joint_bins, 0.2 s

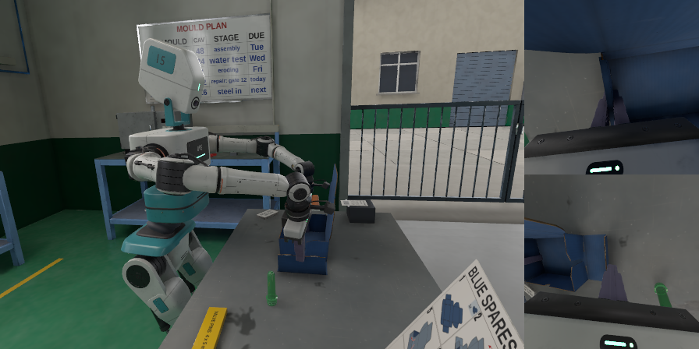R joints 96 47 -107 73 -64 71 -149, 553 -265 85, 1 33 -94, -19 -93 -32, 0. L joints 85 17 -100 68 -91 78 -129, 555 101 15, 2 1 -100, 0 -100 -1, 9. Torso joints 318. Base. Camera 610 -1092 544, -19 95 -23, 98 19 -4

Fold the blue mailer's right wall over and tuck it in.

126 121 126 132 121 123 135 7 128 127 128 127 128 128 128 0 128 128 128 128
